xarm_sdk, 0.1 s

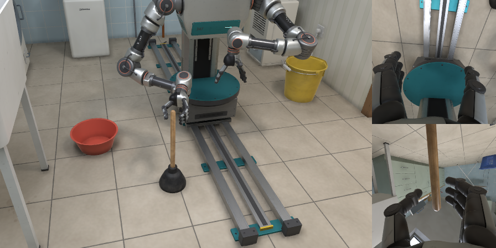R 526 -315 373, 85 -42 -31, 44 90 0, 48, tips 0 -34 145, 23 32 147, 0 32 147, -23 32 147. L 279 46 403, 0 0 -100, 0 -100 0, 126, tips 0 76 145, 23 -74 147, 0 -74 147, -23 -74 147. Base. Camera 1744 -605 1187, -80 23 -56, 26 97 3
right.set_servo_cartesian([526.2, -315.4, 373.2, -179.8, 71.8, 154.3])
right.set_gripper_position(326)
right.move_thumb(0.0, -34.2, 145.0)
right.move_index(23.0, 31.9, 146.6)
right.move_middle(0.0, 31.9, 146.6)
right.move_ring(-23.0, 31.9, 146.6)
left.set_servo_cartesian([278.6, 45.6, 403.0, -180.0, 0.0, 0.0])
left.set_gripper_position(850)
left.move_thumb(0.0, 75.7, 144.9)
left.move_index(23.0, -74.1, 146.5)
left.move_middle(0.0, -74.1, 146.5)
left.move_ring(-23.0, -74.1, 146.5)
base.move(0.0, 0.0, 0.0)

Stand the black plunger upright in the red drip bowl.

right.set_servo_cartesian([543.9, -324.3, 370.5, -180.0, 71.6, 154.2])
right.set_gripper_position(264)
right.move_thumb(0.0, -29.1, 145.0)
right.move_index(23.0, 26.8, 146.6)
right.move_middle(0.0, 26.8, 146.6)
right.move_ring(-23.0, 26.8, 146.6)
